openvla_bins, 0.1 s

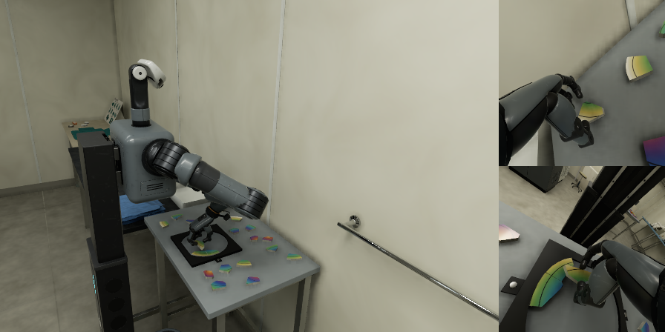R -216 339 1431, -4 94 34, -94 8 -33, 12, tips 16 26 108, 26 65 109, 6 45 63, -14 43 56. L -150 221 1818, -4 94 34, -89 12 -43, 30, tips 17 -15 108, 27 -78 109, 6 -44 75, -13 -41 67. Base. Camera 854, 4 -94 -34

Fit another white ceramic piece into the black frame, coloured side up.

120 129 129 127 129 129 0 128 128 128 128 128 128 128 128 128 128 128 128 128 128 128 128 128 128 79 128 128 128 128 128 128 128 128 128 128 128 128 128 128 128
